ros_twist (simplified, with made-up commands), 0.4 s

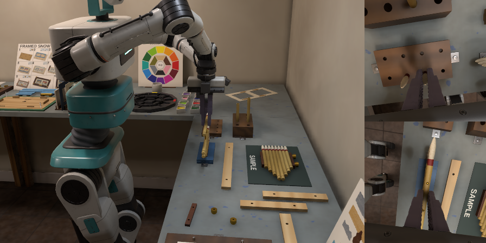R 409 35 135, 0 -1 -100, 100 -4 0, 11. L 407 259 33, 0 0 -100, -4 -100 0, 10. Base. Camera 447 -1201 628, -9 92 -37, 100 9 -3

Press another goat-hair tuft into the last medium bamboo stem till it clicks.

right_twist: {linear: {x: 0.000, y: 0.000, z: -0.009}, angular: {x: 0.00, y: 0.00, z: 0.00}}
right_gripper: {position: 0.000}
left_twist: {linear: {x: 0.000, y: 0.000, z: 0.000}, angular: {x: 0.00, y: 0.00, z: 0.00}}
left_gripper: {position: 0.000}
cmd_vel: {linear: {x: 0.000, y: 0.000}, angular: {z: 0.000}}
